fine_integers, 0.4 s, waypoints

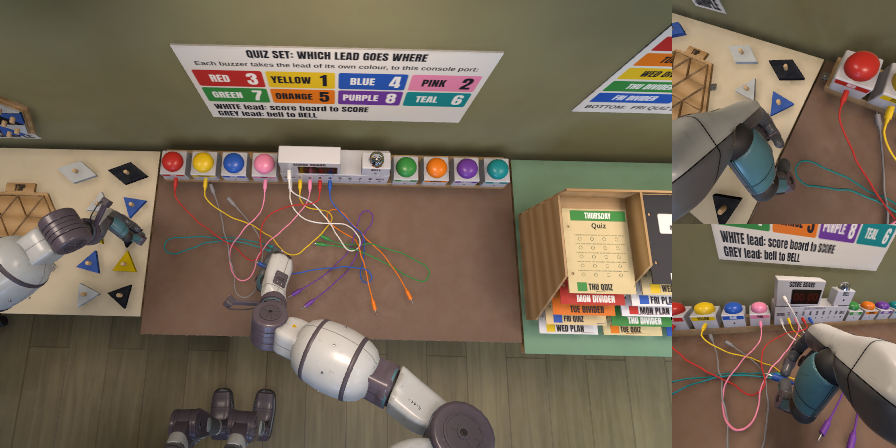R 593 -215 100, 20 38 -91, 88 -47 0, 0, tips 25 43 133, 29 67 136, 9 56 78. L 674 151 85, -18 -54 -82, -55 -64 54, 10, tips 24 -36 133, 26 -80 135, 9 -54 93. Base. Camera 469 -406 1236, 22 0 -98, 3 -100 1
59287,-21522,9988,-24528,-14770,-5454,0,2528,4308,13327,2925,6737,13646,858,5597,7770,67445,15149,8508,24104,-8016,-24,1025,2432,-3650,13318,2610,-8021,13549,877,-5409,9258,0,0,0

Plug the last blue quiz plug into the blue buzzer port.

64737,-15623,10111,-24967,-14182,-5606,0,2695,5216,12915,2925,5737,12946,858,5597,7870,67488,15140,8589,24094,-8018,-6,1015,2407,-3612,13316,2578,-8087,13519,877,-5411,9270,1,2,0
